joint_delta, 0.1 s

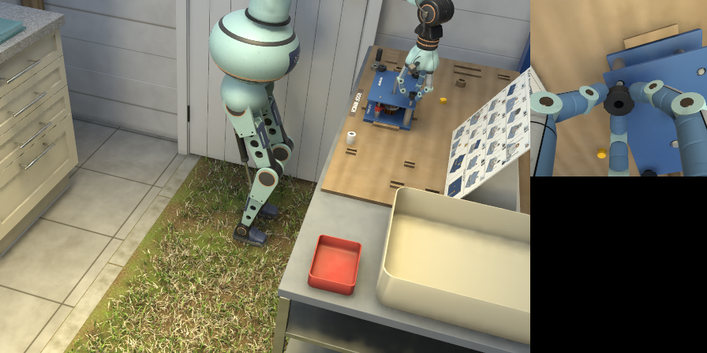R joints 33 47 68 3 61 -168, 522 -341 972, -1 1 -100, -69 73 1, 22, tips 0 -19 146, 16 10 146, -16 10 146. Torso joints 310. Base. Camera 460 -1946 1755, -18 79 -59, 96 27 8

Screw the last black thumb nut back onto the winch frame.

R499506509500483500485t500510496i487494494m515492492 B500500500
